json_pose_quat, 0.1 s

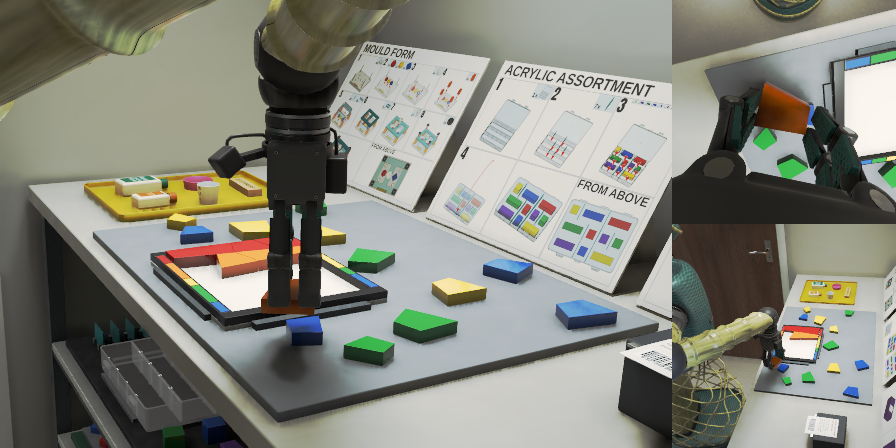R 519 -277 943, 1 0 -100, 67 74 1, 64. Base. Camera -28 -915 1236, 66 70 -27, 73 -68 3
{"arm": {"position": [0.519, -0.277, 0.943], "rotation": [0.003, 0.357, 0.934, 0.003], "gripper": 0.064}, "base": [0.000, 0.000, 0.000]}

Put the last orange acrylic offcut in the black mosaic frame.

{"arm": {"position": [0.525, -0.244, 0.944], "rotation": [0.000, 0.526, 0.850, 0.013], "gripper": 0.054}}
